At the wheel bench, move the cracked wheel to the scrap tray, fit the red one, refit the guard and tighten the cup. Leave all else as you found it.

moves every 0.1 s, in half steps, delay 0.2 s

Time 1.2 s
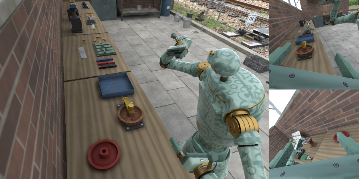C539 R554610460448506415423540550110e568666545 L555651357472506596589540523110e631688307

hold
R503494500e505492504 L503494500
R506482500e515478513 L504482501e499488502
R507466501e524462518 L504466501e497474503
R506454502e528452516 L504454501500500503500e499462502
R504446501500500503500e527446512 L503446500e498452499
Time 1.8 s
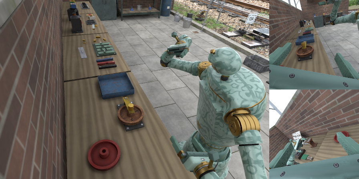C539 R555607459448506415423540550110e569663546 L556648357472506596589540523110e631687307

R503450500e523450509 L503450500e501450498
R500454500500500500500e522454508 L500454500e501452498
R500460500e520458507 L500460500e503454500
R502460501e519460506 L500460500e503454500
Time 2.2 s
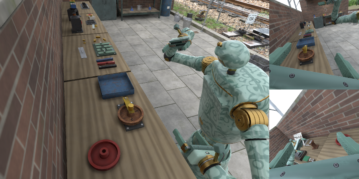C539 R555596459448506415423539550110e575652549 L556637357472506596588541523110e631677307

R500460500e519460506 L500458500e503454500
R499460502e519458506 L500458500e503452500
R499460502e519460506 L500462500e503454500
R497466500e519462506 L499466502e504456501
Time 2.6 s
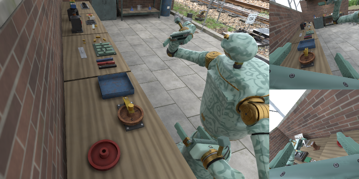C539 R555587459448506415423540550110e579642550 L556628357472506596588541523110e631667307

R497478500500500497500e522470508 L497476500500500497500e506460502
R497490500e515484507 Le504478501
hold
hold
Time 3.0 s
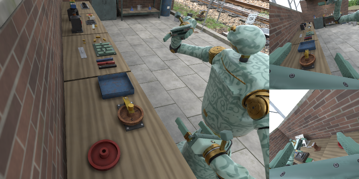C539 R554580460448506415423540550110e584634552 L556622357473506596589540523110e632657307

R500498500
hold
hold
L500498500 B502496502
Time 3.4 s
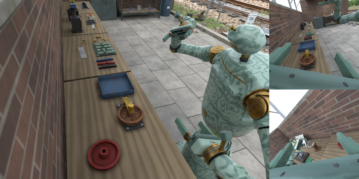C539 R554581459448506415424541550110e584634552 L555622357472506596589539523110e633656307

B505490507
B508482513
B512474518
B516467523
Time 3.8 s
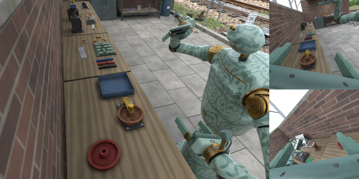C539 R552581460449506414423540549110e582634553 L555622358471506596589540524110e633656309

B519461528
B522455532
B525450536
B527446539
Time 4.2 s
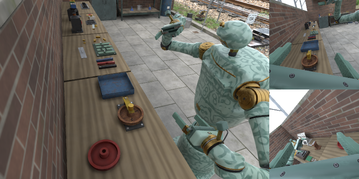C539 R543581468456506411419540543110e567634561 L554622365464506593586540531110e635656321

B529442541
B530440542
B531439543
B531438544
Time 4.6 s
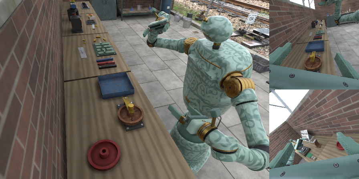C539 R527581477467506406415540533110e540634573 L550622377453506588582540541110e636656342

B530439544
B530441542
B528443540
B526446538
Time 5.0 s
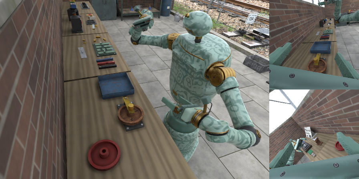C539 R508581486480506402411541521110e508634582 L544622390441507581576540552110e634656366

B524451535
B522457531
B519462527
B515469521
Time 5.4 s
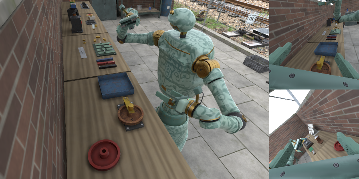C539 R491581491491506401409541511110e480634587 L538622399433507574569540560110e630656387

B511476516
B507484512
B504491507
hold
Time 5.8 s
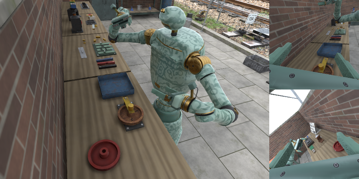C539 R481581493497506400409541505110e462634588 L533622404428507569566540564110e626656399

hold
hold
hold
hold
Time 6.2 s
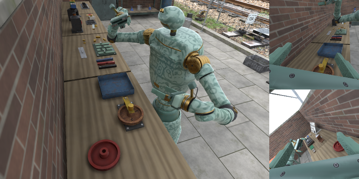C539 R480581492498506400409541504110e459634588 L533622404428506569565540565110e625656401

hold
R500502494502500494500
R492512478507498480500
R486524454515498458500
R484542432525498437500
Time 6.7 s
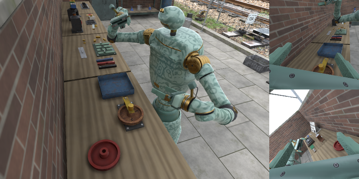C539 R480581491498508400410544505110e459634587 L533622404428507569565540565110e625656401

R491562409533502421500
R502584389546506408500e494488405
R518606379560514404500e501478391
R538628378574524406500e511474378
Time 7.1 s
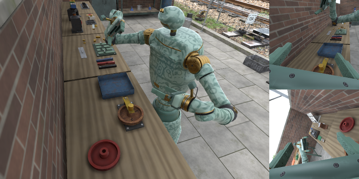C539 R477592474508528404444581518110e457634573 L533622404428507569565540565110e625656401

R556644385586536413500e522468372
R566652404592550428500e534464377
R566652428593562445500e547462380
R558640453591570464500e556460387
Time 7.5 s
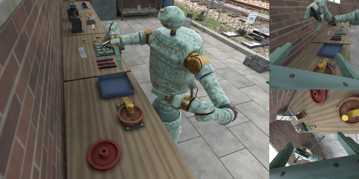C539 R487622448524567430511570571110e460628548 L533622404428507569565539565110e625656401

R546624473584576482500e562462398
R530602489571576500500e564466415
R517576499555570510500e561470428
R507552504540560515500e552478445
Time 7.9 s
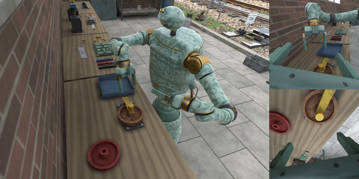C539 R498651438517595474565509575110e471620523 L533622404428507569565539565110e625656401

R503534505528548516500e541484464
R500518503517532511500
R500506503506514505500
hold
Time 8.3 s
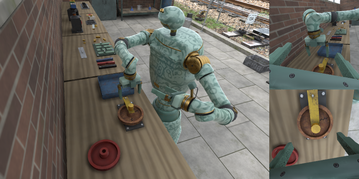C539 R500662438501600498590499543110e483616511 L533622404428506569565539565110e625656401

R499500502500500500500
R500500500
hold
hold
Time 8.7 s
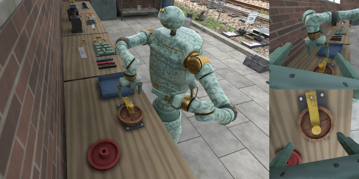C539 R500663438500600500592500539110e484615509 L533622404428507569565540565110e625656401

hold
R502498501
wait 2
R503520503500510500460
R506544505500522500460
R507564504500532500460
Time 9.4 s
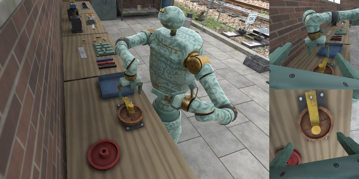C539 R500663438500600500592500540110e484615509 L533622404428506569565540565110e625656401

R507576504500540500486
R509576505500544500500
R506566502500544500500
R502554501499540502500
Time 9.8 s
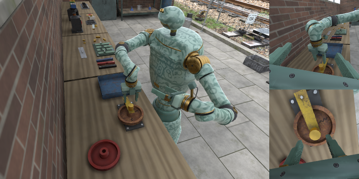C539 R501676439500600500599500517058e484625510 L533622404428507569565540565110e625656401

R502542501499532502500
R502522501500518500500
hold
hold
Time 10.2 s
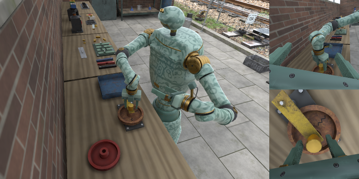C539 R502689439500600500599500487058e484634510 L533622404428507569565540565110e625656401

R500498500500498500460
R500498500500498500460
R502498501500500500460
R503498503500500500490
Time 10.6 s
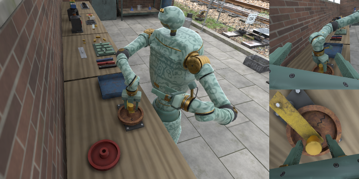C539 R502690439500600500599500485049e485634510 L533622404428507569565540565110e625656401

R503498503500496500490
R503498503500476500490
R503496503500452500500
R503496503500426500500
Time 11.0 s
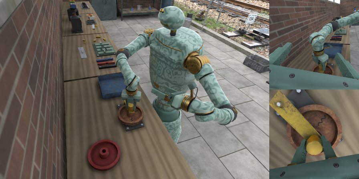C539 R501690439500600500599500486035e484634510 L533622404428506569565539565110e625656401

R504494501500402500500
R504494501501392498500
R504494501501390498500
R506492502501390498500
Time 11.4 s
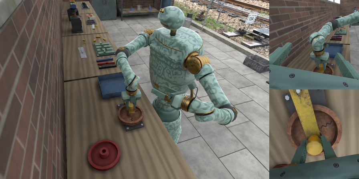C539 R501690439500600500593500538035e484631510 L533622404428507569565539565110e625656401

R506492502501390498500
R506490502501390498500
R505490504501390498500
R506490505501390498500
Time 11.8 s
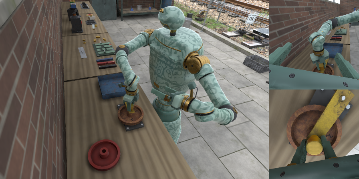C539 R501689439499600500535501594035e484627509 L533622404428507569565539565110e625656401

R506488505501392498500
R506488505501392498500
R506488505501390498500
R505488507501390498500
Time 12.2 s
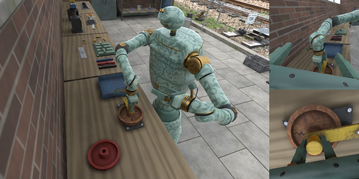C539 R501689438500600499456501590035e484624509 L533622404428506569565539565110e625656401

R505488507503390500500e502490501
R505488507503390500500
R504488508503392500500
R504488508501392498500
